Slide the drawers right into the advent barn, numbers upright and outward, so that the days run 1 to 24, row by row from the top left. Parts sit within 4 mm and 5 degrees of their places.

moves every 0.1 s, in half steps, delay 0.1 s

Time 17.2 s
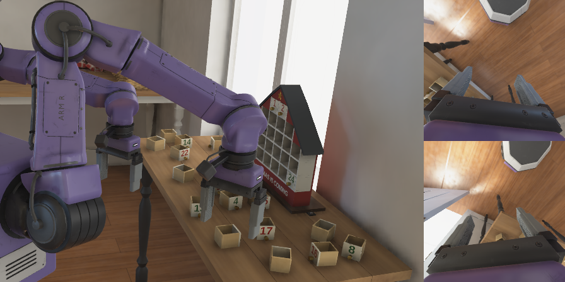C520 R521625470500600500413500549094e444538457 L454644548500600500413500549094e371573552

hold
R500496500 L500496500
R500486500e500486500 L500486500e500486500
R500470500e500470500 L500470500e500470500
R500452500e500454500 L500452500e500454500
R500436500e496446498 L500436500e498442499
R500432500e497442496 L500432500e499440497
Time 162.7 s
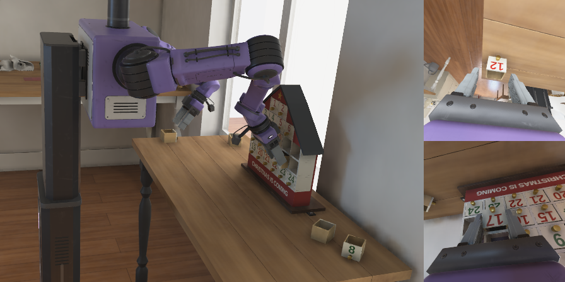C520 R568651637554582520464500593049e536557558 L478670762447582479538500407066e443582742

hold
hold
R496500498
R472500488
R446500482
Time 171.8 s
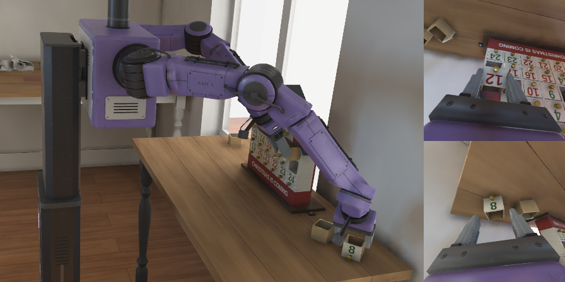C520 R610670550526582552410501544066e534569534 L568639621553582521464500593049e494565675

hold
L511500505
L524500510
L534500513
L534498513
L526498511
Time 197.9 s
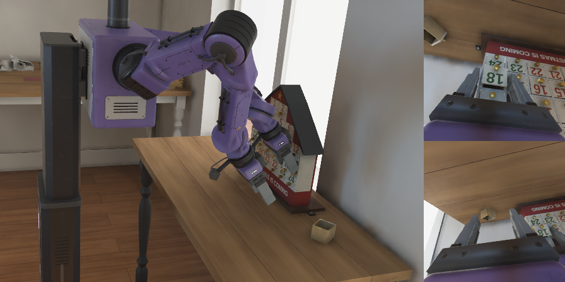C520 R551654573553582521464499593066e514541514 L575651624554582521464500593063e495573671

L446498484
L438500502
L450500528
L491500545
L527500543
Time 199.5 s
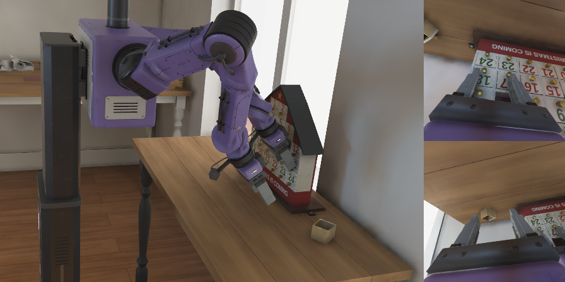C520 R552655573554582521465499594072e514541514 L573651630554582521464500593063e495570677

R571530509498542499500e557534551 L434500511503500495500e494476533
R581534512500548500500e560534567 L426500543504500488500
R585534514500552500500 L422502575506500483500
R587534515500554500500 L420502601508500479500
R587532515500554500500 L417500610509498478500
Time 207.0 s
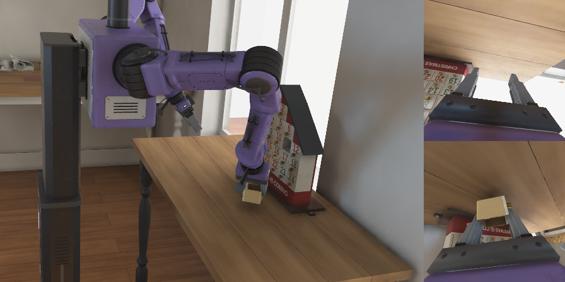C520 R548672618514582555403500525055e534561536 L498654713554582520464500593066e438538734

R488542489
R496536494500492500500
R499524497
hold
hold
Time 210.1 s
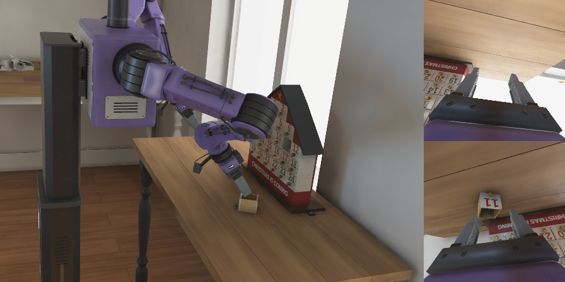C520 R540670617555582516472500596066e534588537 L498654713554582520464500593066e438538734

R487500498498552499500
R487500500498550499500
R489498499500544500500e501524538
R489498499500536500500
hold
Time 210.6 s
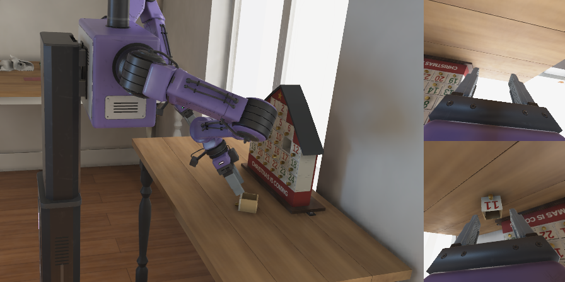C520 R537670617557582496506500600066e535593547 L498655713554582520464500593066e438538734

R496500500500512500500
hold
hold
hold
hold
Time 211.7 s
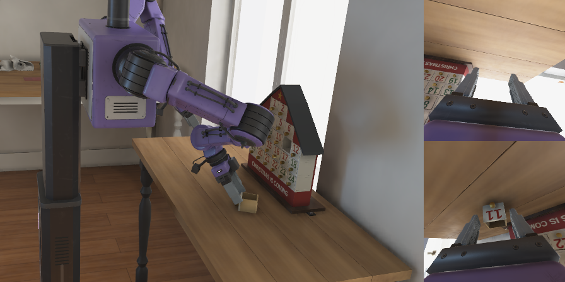C520 R539678616557582491516500599066e534597550 L498654713554582520464500593066e438538734

hold
hold
hold
R500500500500500500460
R500500500500500500460
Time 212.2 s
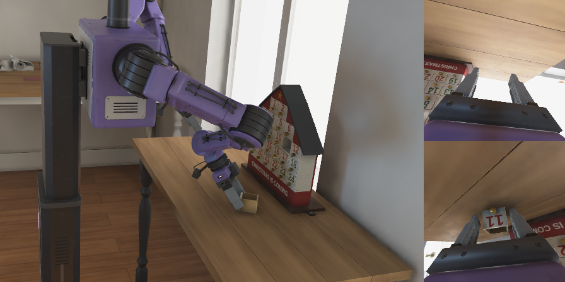C520 R540681615557582491516500599066e534598550 L498654713554582520464500593066e438538734

R500500500500500500460
R500498500500500500490
R500496500500500500490e498504495
R500478500500500500490e500496491
R500454500e503486486
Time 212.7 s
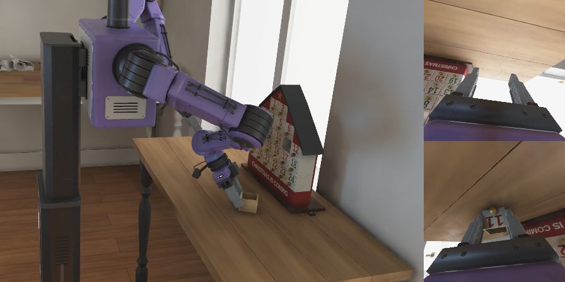C520 R540681615557582491516500599049e534598550 L498655713554582520464500593066e438538734

R503422504500496500500
R509398509500490500500
R520388523500478500500e513442475
R527390534498466499500e510444471
R536396543498456499500
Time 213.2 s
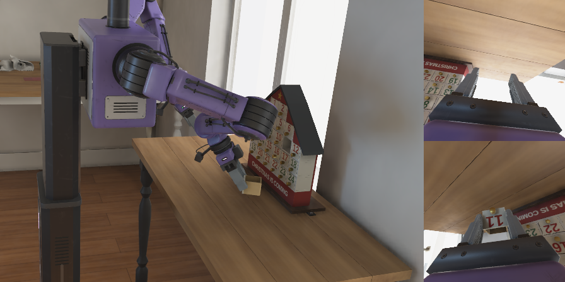C520 R541665617557582495509500600049e535591546 L498655713554582520464500593066e438538734

R539402547499452497500
R542404550500450500500
R547406553500450500500
R554418552500456500500e499460479
R562432550501464498500e499474484
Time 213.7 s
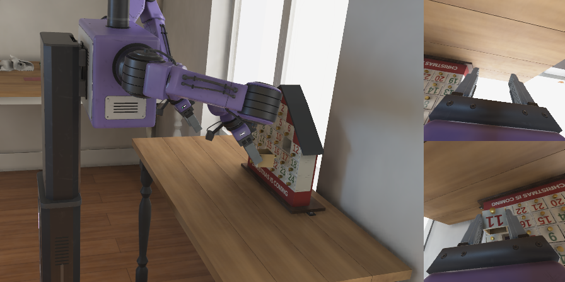C520 R549646627556582513477500597049e536581541 L498654713554582520464500593066e438538734

R557456538501476498500
R544476524
R527490514
hold
hold
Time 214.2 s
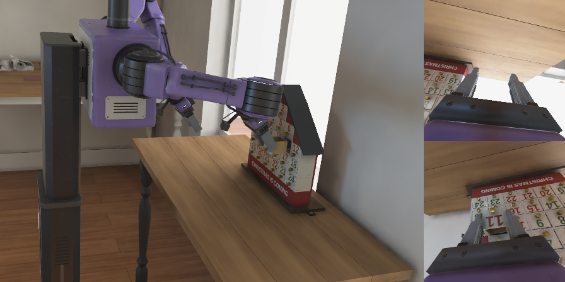C520 R558639633554582520464500593049e536577540 L498655713554582520464500593066e438538734

hold
hold
R506502501
R512504504
R522504509
R527502509502500501500
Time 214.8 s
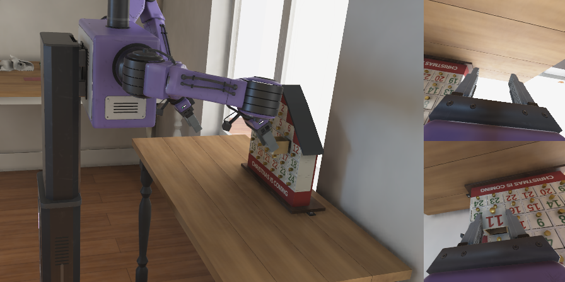C520 R560639633554581520464501593049e536577540 L498654713554582520464500593066e438538734

R522500509
hold
hold
hold
hold
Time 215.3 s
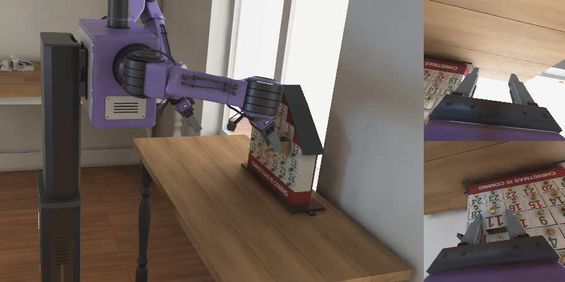C520 R563639635554582521464500593049e536577541 L498655713554582520464500593066e438538734

hold
R513500505
R525500508
R534500513
R532500512
R527500509e502504510
R517500506500500500514e501506507
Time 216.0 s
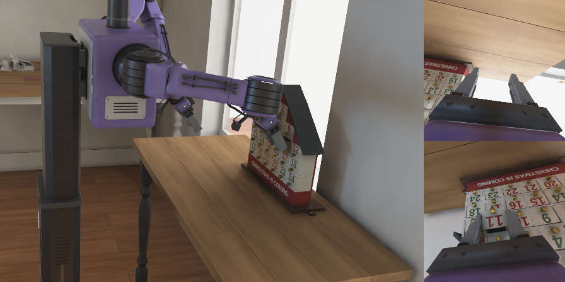C520 R567639636554582521464500593049e537577543 L498654713554582520464500593066e438538734

Re500508504
hold
hold
R496500498
R471500490
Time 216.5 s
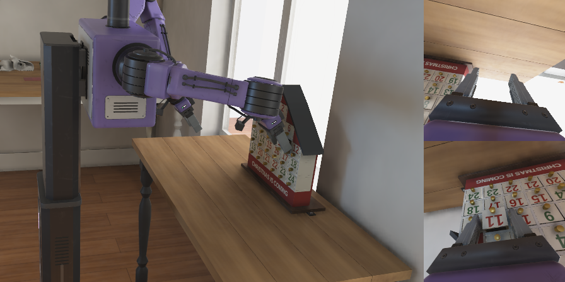C520 R569639637554582521464500593063e537578543 L498655713554582520464500593066e438538734

R446500484
R436500501
R451500526
R490500542e507506544
R528500541e506506541
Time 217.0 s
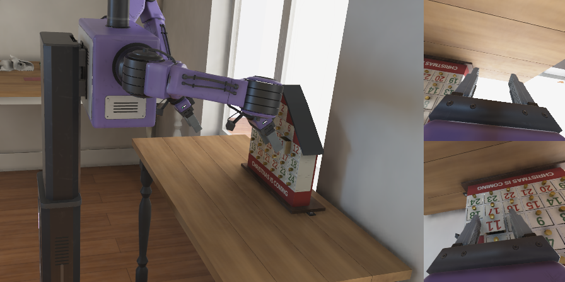C520 R561639637554582521464499593063e537577543 L498654713554582521464500593066e438538734

R546500533e503508529
R545500521
R530498511
hold
hold
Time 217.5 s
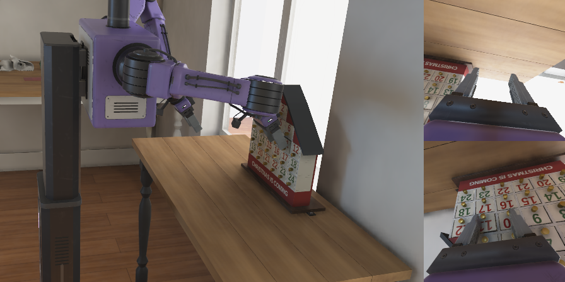C520 R567639643554582521465500593063e538578549 L498654713554582520464500593066e438538734

hold
hold
hold
R483500494500500500503 L500500500502500501528
R465500489500500500531
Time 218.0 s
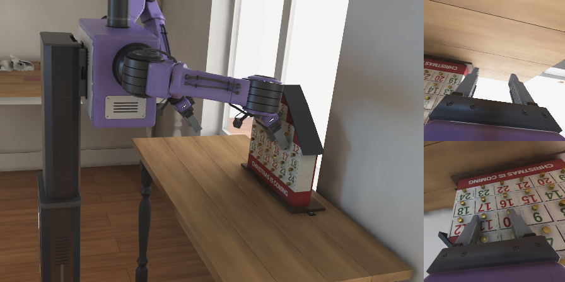C520 R568639643554582521464500593063e538578549 L498655713554582520464500593066e438538734

R452494493502500496500
R448482501502500492500 L498500499500500500500
R439460509505500485500e502488510
R431436512506500479500e503482513
R419422508509500473500
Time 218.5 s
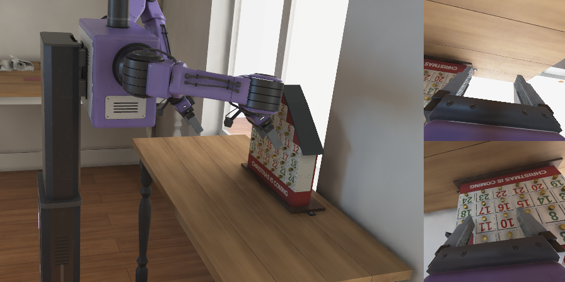C520 R560637643557579522464500593094e538576549 L498655713554582521464500593094e439538734

R414412501511500470500 L500498500
R411412493511500470500
R413414490511500470500e501462525
R425426489509500473500e501466530
R437440491509500478500e499472529
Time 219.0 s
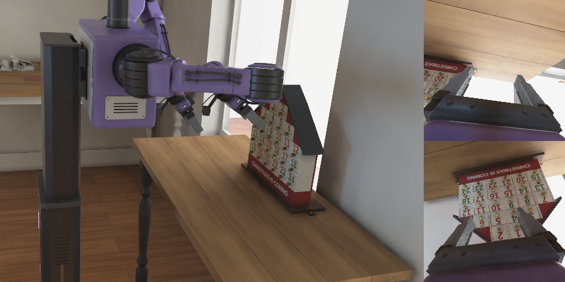C520 R544621643570566527464500593094e538570552 L498654713554582521464500593094e439538733

R461460493e499478520
Re499490511
hold
hold
hold
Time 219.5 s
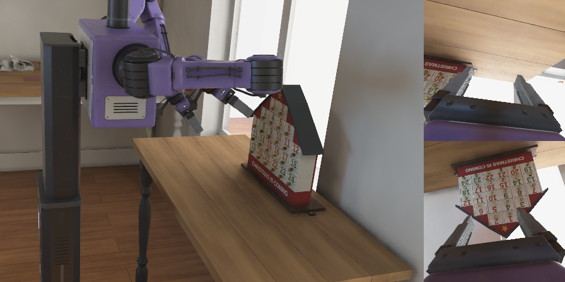C520 R535613642576557530464500593094e538566556 L498654713554582521464500593094e439538733

hold
hold
hold
hold
hold
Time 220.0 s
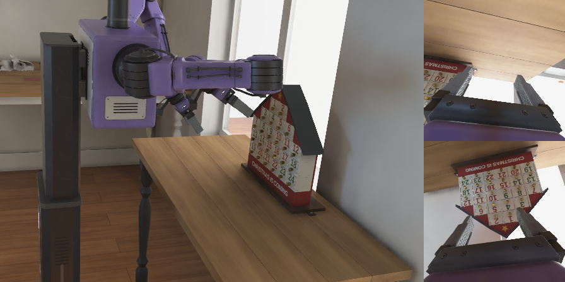C520 R535613642576557529464500593094e538566556 L498654713554582521464500593094e439538733

hold
hold
hold
hold
hold
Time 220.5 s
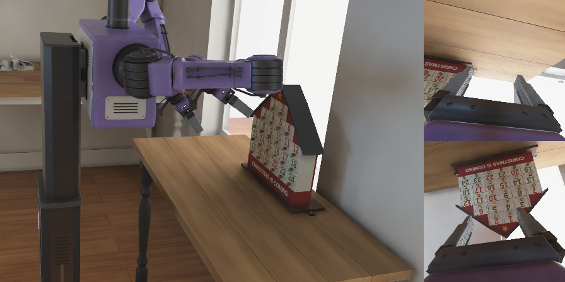C520 R535613642576557529464500593094e538566556 L498654713554582521464500593094e439538733

done
